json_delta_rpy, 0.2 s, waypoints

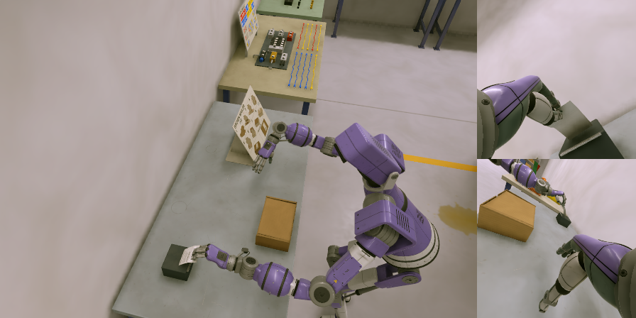R 574 -272 888, 8 17 -98, 40 90 19, 96, tips 16 -12 123, 21 104 125, 4 106 125, -13 107 121. L 747 332 933, 87 0 -50, -50 -1 -87, 0, tips 15 -41 124, 21 -52 125, 4 -52 125, -12 -48 120. Base. Camera 435 997 2202, 15 -69 -71, -97 -24 2

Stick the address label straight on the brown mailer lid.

{"right": {"position": {"x": 0.0, "y": 0.3, "z": 0.1}, "thumb": {"thumb_x": 0.1, "thumb_y": 0.0, "thumb_z": 0.1}, "index": {"index_x": 0.2, "index_y": 1.6, "index_z": -0.4}, "middle": {"middle_x": 0.0, "middle_y": 0.2, "middle_z": 0.0}}, "left": {"position": {"x": -5.8, "y": -0.7, "z": 33.6}, "rotation": {"roll": 0.1, "pitch": -0.4, "yaw": 0.1}, "thumb": {"thumb_x": 1.1, "thumb_y": -10.6, "thumb_z": -3.8}, "index": {"index_x": -0.6, "index_y": 7.4, "index_z": -2.9}, "middle": {"middle_x": 0.4, "middle_y": 3.1, "middle_z": -1.5}, "ring": {"ring_x": 0.0, "ring_y": -0.1, "ring_z": 0.0}}, "base": {"forward": 0.1, "left": 0.0, "turn_left": 0.0}}
